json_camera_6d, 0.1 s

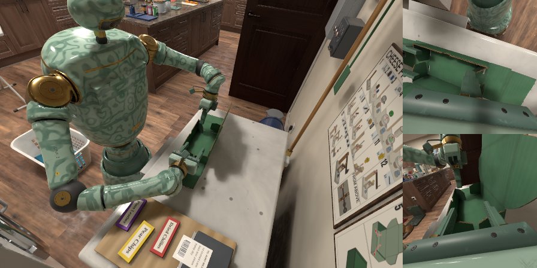R -30 61 781, 39 -51 77, 91 32 -26, 63. L 4 -62 891, -26 84 48, 29 -41 87, 0. Base. Camera 656, 7 -71 -70
{"right": {"position": [-0.030, 0.061, 0.781], "rotation": [0.114, -0.799, -0.590, 0.913, 0.319, -0.256], "gripper": 0.063}, "left": {"position": [0.004, -0.062, 0.891], "rotation": [-0.922, -0.362, 0.137, 0.288, -0.408, 0.866], "gripper": 0.000}, "base": [0.000, 0.000, 0.000]}

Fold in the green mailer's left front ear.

{"right": {"position": [-0.029, 0.065, 0.785], "rotation": [0.128, -0.799, -0.588, 0.910, 0.330, -0.250], "gripper": 0.063}, "left": {"position": [0.022, -0.089, 0.896], "rotation": [-0.926, -0.347, 0.147, 0.299, -0.441, 0.846], "gripper": 0.000}, "base": [0.000, 0.000, 0.000]}
